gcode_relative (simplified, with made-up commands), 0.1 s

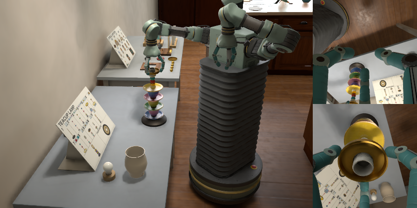R 554 -150 1079, 0 0 -100, 15 99 0, 82, tips 0 -53 147, 41 23 146, -41 23 146. L 437 275 1199, 0 0 -100, 57 82 0, 41, tips 0 28 146, 25 -15 146, -25 -15 146. Base. Camera 1513 1144 1704, -53 -71 -47, -79 62 -3

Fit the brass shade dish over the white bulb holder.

T1 G91 G1 X-0.1 Y-0.2 Z-0.5 A0.0 B0.0 C0.0 S66.6
T2 G91 G1 X0.0 Y0.0 Z0.0 A0.0 B0.0 C0.0 S41.3
